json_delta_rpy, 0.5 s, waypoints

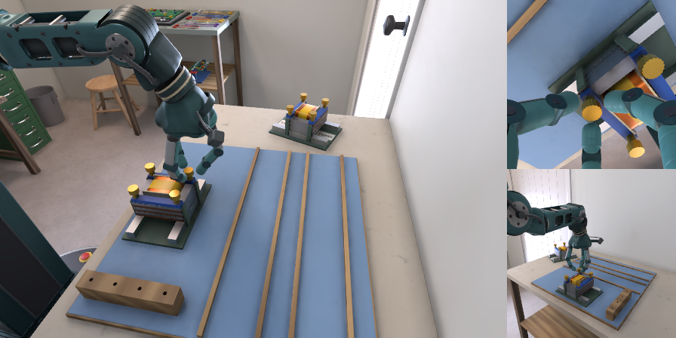R 532 95 103, -13 -5 -99, -91 -39 14, 27, tips 0 -22 152, 19 11 152, -19 11 152. Base. Camera 771 -285 455, -21 74 -64, 97 26 -3

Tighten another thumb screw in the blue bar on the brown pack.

{"arm": {"position": {"x": -1.0, "y": -0.2, "z": -2.1}, "rotation": {"roll": 0.0, "pitch": 0.1, "yaw": 0.1}, "grip": 0.22, "thumb": {"thumb_x": 0.0, "thumb_y": -1.8, "thumb_z": 0.5}, "index": {"index_x": 1.1, "index_y": 0.7, "index_z": 0.1}, "middle": {"middle_x": -2.2, "middle_y": 1.4, "middle_z": 0.7}}, "base": {"forward": 0.1, "left": 0.0, "turn_left": 0.0}}
